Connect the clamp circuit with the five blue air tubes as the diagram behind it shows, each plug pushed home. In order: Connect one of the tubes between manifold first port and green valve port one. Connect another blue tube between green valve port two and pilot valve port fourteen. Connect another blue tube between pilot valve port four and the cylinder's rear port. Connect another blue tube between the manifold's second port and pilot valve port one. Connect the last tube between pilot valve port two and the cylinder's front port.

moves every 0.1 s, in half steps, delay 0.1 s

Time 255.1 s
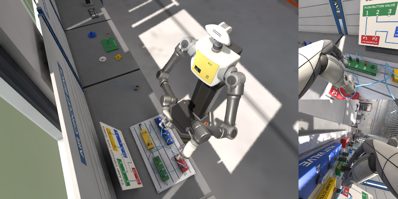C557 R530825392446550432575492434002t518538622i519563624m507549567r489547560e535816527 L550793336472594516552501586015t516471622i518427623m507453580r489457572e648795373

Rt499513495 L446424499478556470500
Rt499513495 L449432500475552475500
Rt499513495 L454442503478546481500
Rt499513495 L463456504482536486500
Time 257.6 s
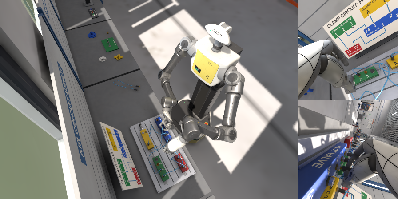C557 R530830392443545431575495434001t518539621i519562623m507549567r489547560e539819528 L537776335500600501586500551015t516471622i518427623m507453580r489457572e632772361

R501500502t501527487
R501498502t501527487
R501498502t501527487i505476485 L501496502
Rt501527487
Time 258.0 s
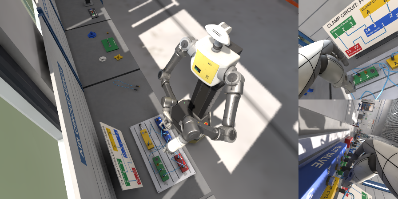C557 R530830392443546432575495434001t518538621i519562623m507549567r489547560e539819528 L537776335500600501586500551015t516471622i518427623m507453580r489457572e632772361

Rt501527487
R501498502t501525489i504478487
Rt500513495i502488494
Rt500500499i500499500
Rt500499500i499500500
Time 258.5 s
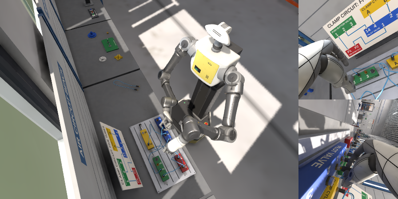C557 R530830392443546432575495434002t518538621i519562623m507549567r489547560e539819528 L537775335499600501586500551015t516471622i518427623m507453580r489457572e632772360

R499498503i500501500
R499490503503500501500t500501500e500498494
R501480502507500502500t500500499i500501500e489492487
R501470502509500501500t499496500i499504499m500500501
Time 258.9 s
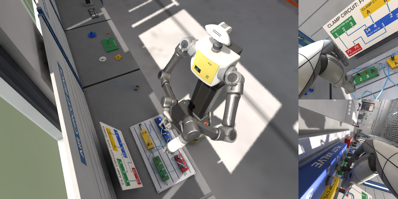C557 R530829392443546432575496434005t517536621i519564624m507549567r489547560e538818527 L537775335500600501586500551015t516471622i518427623m507453580r489457572e632772361

R501466502509500501500t499494500i499507499m500499505r500498505
R501474502508500499500t499495501i499505500m500498508
Rt500499501m500498508r500499506
Ri500500501m500499507r500499506
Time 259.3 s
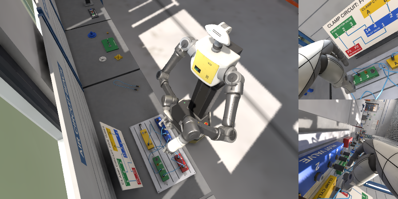C557 R530824392443550435575500434012t516531622i518570623m507547574r489545565e534815524 L537776335500600501586500551015t516471622i518427623m507453580r489457572e632772360

hold
Rr500499503
Rt500503500i500497500m500500502r500499502
R498500501t501505500i501495500
